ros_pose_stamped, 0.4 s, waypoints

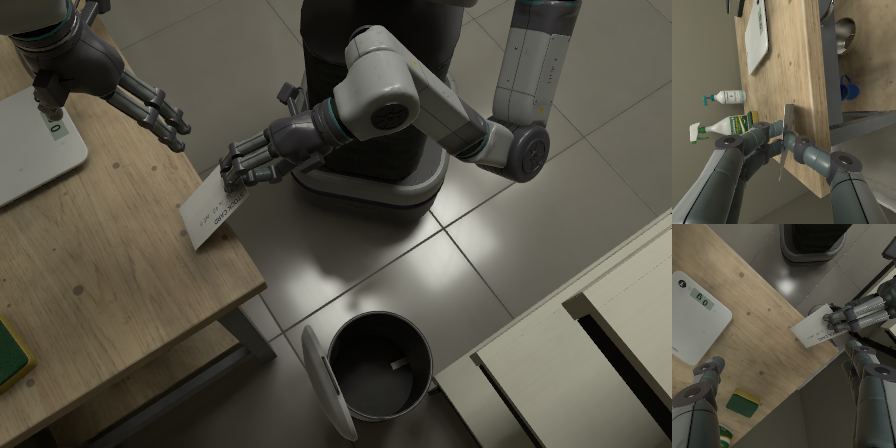R 611 -241 1118, 0 0 -100, 0 100 0, 126, tips 0 -75 146, 12 74 147, -12 74 147. L 592 -133 976, 41 -77 -49, -23 43 -87, 0, tips 0 6 142, 12 -5 146, -12 -4 145. Camera 879 70 1654, -35 -7 -94, -20 98 0
right_pose: {position: {x: 0.6111, y: -0.2406, z: 1.1181}, orientation: {x: 0.000, y: -1.000, z: 0.000, w: 0.001}}
right_gripper: {position: 0.1261}
right_thumb: {thumb_x: 0.0000, thumb_y: -0.0749, thumb_z: 0.1456}
right_index: {index_x: 0.0115, index_y: 0.0736, index_z: 0.1467}
right_middle: {middle_x: -0.0115, middle_y: 0.0736, middle_z: 0.1467}
left_pose: {position: {x: 0.5922, y: -0.1330, z: 0.9756}, orientation: {x: -0.206, y: 0.837, z: -0.491, w: 0.122}}
left_gripper: {position: 0.0000}
left_thumb: {thumb_x: 0.0000, thumb_y: 0.0063, thumb_z: 0.1421}
left_index: {index_x: 0.0115, index_y: -0.0045, index_z: 0.1456}
left_middle: {middle_x: -0.0115, middle_y: -0.0044, middle_z: 0.1454}

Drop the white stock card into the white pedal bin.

right_pose: {position: {x: 0.6113, y: -0.2406, z: 1.1178}, orientation: {x: 0.000, y: -1.000, z: 0.000, w: 0.000}}
left_pose: {position: {x: 0.5910, y: -0.1324, z: 0.9840}, orientation: {x: -0.206, y: 0.838, z: -0.490, w: 0.122}}
left_thumb: {thumb_x: 0.0000, thumb_y: -0.0168, thumb_z: 0.1278}
left_index: {index_x: 0.0115, index_y: 0.0190, index_z: 0.1322}
left_middle: {middle_x: -0.0115, middle_y: 0.0180, middle_z: 0.1321}
